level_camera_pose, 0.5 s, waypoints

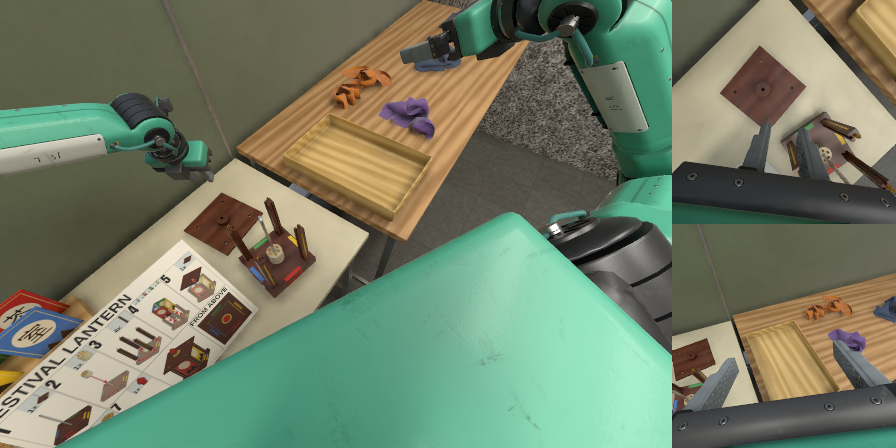R 160 202 482, -40 53 75, 79 -22 57, 110. L -323 488 444, -2 95 30, 100 1 3, 30. Base. Camera 795, 0 84 54, 100 0 0
R540550370460553575579478557110 L419622361498595530600501503030 B500500500

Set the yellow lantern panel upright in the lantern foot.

L403625347485594531591501541030
